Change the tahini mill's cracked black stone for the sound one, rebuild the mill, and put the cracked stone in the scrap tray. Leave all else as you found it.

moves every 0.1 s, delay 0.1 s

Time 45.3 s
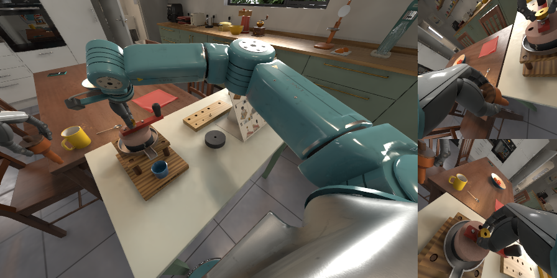C545 R431572338500600500427500568023t516528624i521565625m504567624e521528331 L371575316500600500503500400046t515486624i521426625m504425625e383546224

R501500500500460501500t499504499i500497499
R501500501500473501500t500499500i500499500m500499500
R500500501499498500500t500498500i500501500m500501500e502507501
R499501501499528500500t500498500i500501500m500502500e491500497
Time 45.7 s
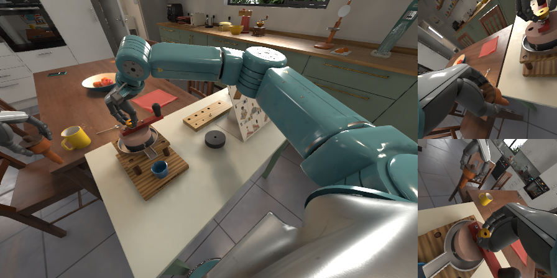C545 R431572338500600500408500538025t517526624i521567625m504567624e526532333 L372575316500600500503500400046t515486624i521426625m504425625e383546224

R499501500500548500500t500498500i500502500m500503500
R499499500500557500500t500498500
R499499501500560500500i500501500m500501500
R498500502501561500500i500503500
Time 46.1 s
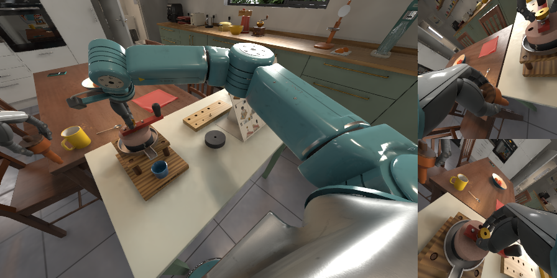C545 R431572339500600499460501592030t516524624i521568626m504570624e514528328 L372575316500600500503500400046t515486624i521426625m504425625e383546224

R499499501501559500500t499503501i500497500m500497501
R500500500501553500500t499499501e454497465
R500500500500544500500t499499500m500496501
R500500500500530500500t500503499i500499499m500501500
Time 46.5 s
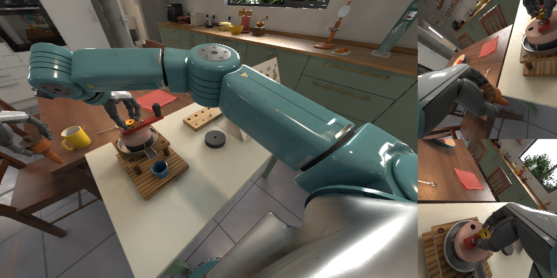C545 R430572339499600500540500591028t515524625i521566626m504567626e495528314 L371575316500600500503500400046t515486624i521426625m504425625e383546225

R500501500500517500500t500510498i500495499m500498499
R500500500500507500500t501513497i500493498m500497498
Rm500497499
R501500500t501510498
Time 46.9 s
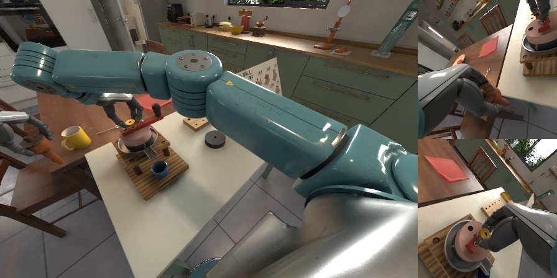C545 R430573339499600500549500587023t515528624i521565625m504567625e491528309 L371575316500600500503500400046t515486624i521426625m504425625e383546224

hold
hold
R500500500500481500500
R500500500501461500500
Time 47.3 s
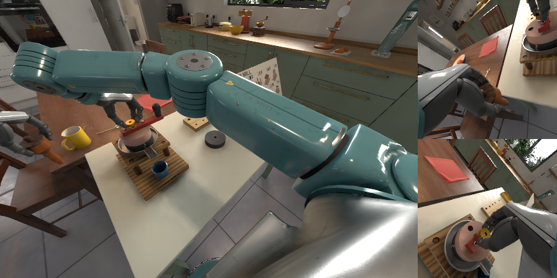C545 R430573339500600500541500591023t516528624i521565625m504567625e494528312 L371575316500600500503500400046t515486624i521426625m504425625e384546225

R501500500500449500500 Lt500473494m501511496
R501500500500443500500
R501500499500440500500
R501500499500439500500
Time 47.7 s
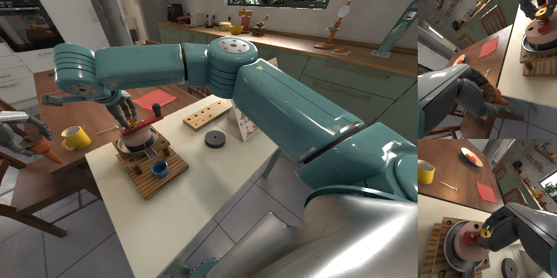C545 R430573339500600500463499593023t516528624i521565625m504566625e513526327 L371575316500600500503500400046t514486624i521426625m504424625e383546224

R501500499500442500500
R501500500500447500500
R501500500500458500500t499504499i500497499m500499500
R501500501500472501500t500499500i500499500m500499500 Lt503473495
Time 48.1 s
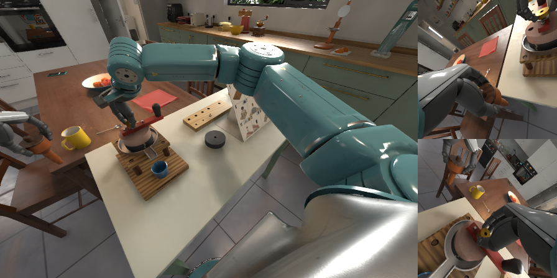C545 R431572338500600501408500539023t517528624i522566625m504567625e525530333 L371575316500600500503500400046t514486624i521426625m504424625e383546224

R500500501500496501500i500501500m500501500
R500500500500524500500t500498500i500501500m500502500e491496497
R499500500500544500500t500498500i500502500m500503500
R498500501500555500500t500497500i500502500m500503500
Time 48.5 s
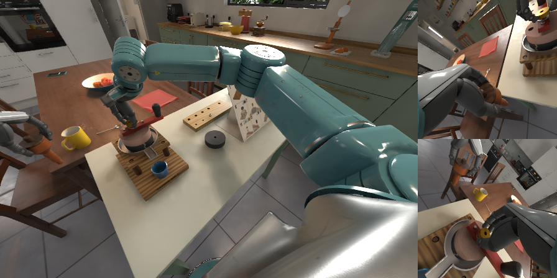C545 R431573339500600500430500571028t517525624i522568625m504569625e523529332 L371575316500600500503500400046t515486624i521426625m504425624e383546224

R499500502500559500500i500503500
R499499501500561501500
R499499501500560501500t498503500i499497500m501497500
R499499501500555500500t499503500i499498500m501499500
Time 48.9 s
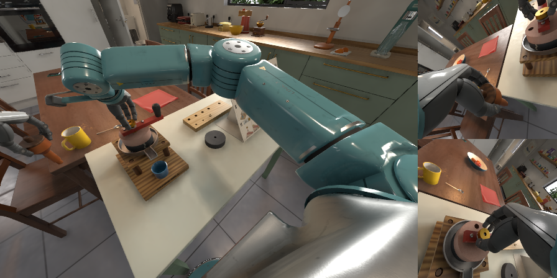C545 R430572339499600500508500600030t516524624i521569625m504569625e504527322 L371575316500600500503500400046t515486624i521426625m504425624e383546224

R500500500500546499500t499507499i499496499m500498500
R500501500500533500500t501510497i500495498m500498499
Rt501510498i500495499
R501500500501487500500t501509498i500495499m500497499
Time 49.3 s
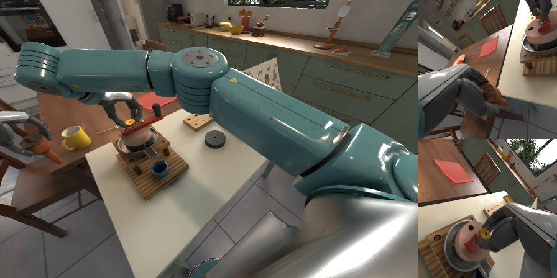C545 R430573339499600500543500590024t515528624i521566625m504568625e492528311 L371575316500600500503500400046t515486624i521426625m504425624e384546225

R501500500501464499500 Lt503472494m501510497
R501500500500450500500
R500500500500443500500m500499500
R501500499500439500500
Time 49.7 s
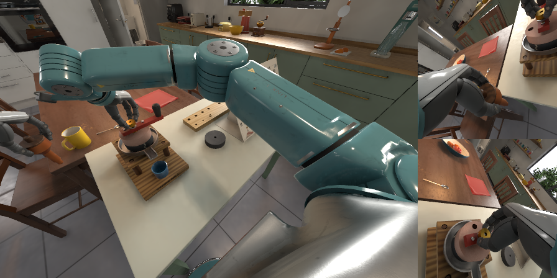C545 R430573339499600501483499599023t516528624i521565625m504567624e508526324 L371575316500600500503500400046t515486624i521426625m505425624e383546225

R501500499500438499500e548511526
R502500499500441500500
R502500500500447500500t499508498
R501500500500459501500t500504500i500498500
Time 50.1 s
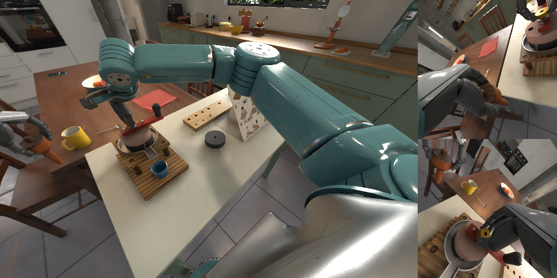C545 R431572338500600501416500554023t516528624i521566625m504567625e524530332 L371575316500600500503500400046t515486624i521426625m505425624e383546224

R500500501500473501500t500499500i500499500m500499500
R500500501500498501500t500499500i500501500m500501500
R500501500500528500500t499498500i500501500m500502500e490497497
R499500500499548500500t499498500i500502500m500503500
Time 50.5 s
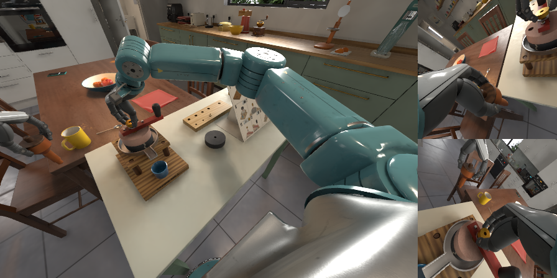C545 R431572338500600500419500559027t516526624i521568625m504568625e525531332 L372575316500600500503500400046t515486624i521426625m505425624e383546224

R498499501500557500500
R499499502500560500500i500501500
R499499501501561501500
R499500501501559500500t499503500i500497500m500496500
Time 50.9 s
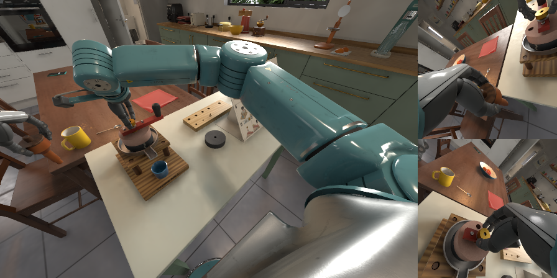C545 R431572339499600500482500598030t516524624i521569625m504570625e508527325 L372575316500600500503500400046t515486624i521426625m505425624e383546224

R499500500500553500500i500499500m500499500e454497465
R500500500500543500500t500507499i500497500m500499500
R501499500501530500500t501510498i500496499m500499500
R501501500500510500500
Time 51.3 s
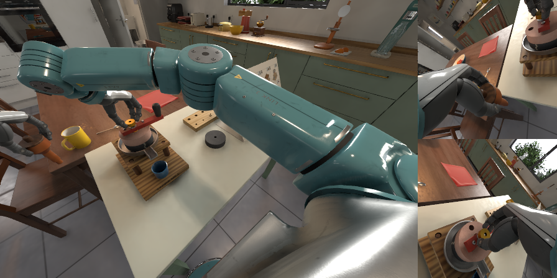C545 R431572339499600500544500590025t515527624i521566625m504568625e493527312 L372575316500600500503500400046t515486624i521426625m505425624e383546224

R500501501500482500500t501509498i500496499m500498499
R500500501500460500500i499495499m500498499
R501500500500448500500t501509498i499494499m500497499
R502500499500442500500t499510498i500495499m500498500 Lt504472494
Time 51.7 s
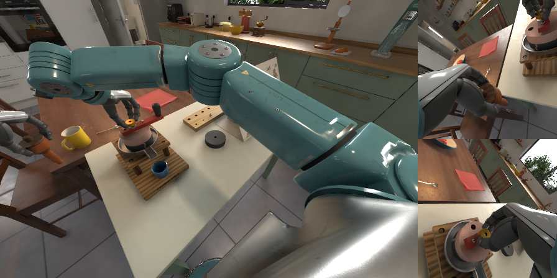C545 R430572339499600500500500600023t517528624i521565625m504567624e504525321 L372575316500600500502500400046t515486624i521426625m505425624e383546224

R502500499500438500500i500496499
R502500499500438500500t498510498
R502500500500443500500t497509498
R502500500500449500500t497507498i500496499
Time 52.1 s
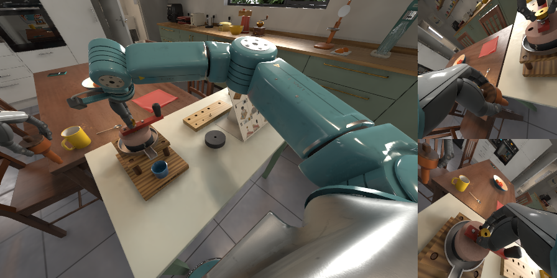C545 R431572338500600500425500566022t517529624i521565625m504567625e522528331 L372575316500600500503500400046t517486624i521426625m505425624e383546224

R502500501501462501500t499503500i500498500m500499500
R501500501500477501500t500499500i500501500m500500499
R500500502500503500500t500499500m500501500 Lt501472494m500510498
R500501501500530500500t500498500i500502500m500502500e489495496
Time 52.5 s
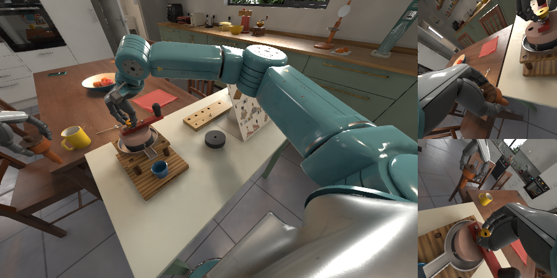C545 R431572338500600500411500546026t518526625i521567625m504567625e526530333 L372575316500600500503500400046t517486624i521426625m505425625e383546224

R499500500500548500500t499498500i500502500m500503501
R499500500500556501500t500497500i500503500m500503500
R498499501500560501500
R499500501500561500500
